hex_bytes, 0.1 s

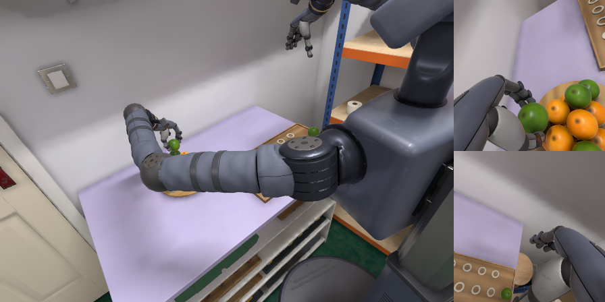R 219 253 845, 0 100 0, -38 0 92, 96, tips 15 -12 123, 21 106 124, 4 106 125, -13 107 122, -28 104 102. L -282 545 771, 0 100 0, -46 0 -89, 42, tips 15 -18 124, 24 -75 125, 7 -76 125, -10 -42 56, -22 -42 51. Base. Camera 706, -7 62 78, 99 11 0

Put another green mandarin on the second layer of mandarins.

8008008008008008000008008008008008008008008008008008008008008008007FA7F883D800800800B68800800800800800800800800800800800800800800800800800800
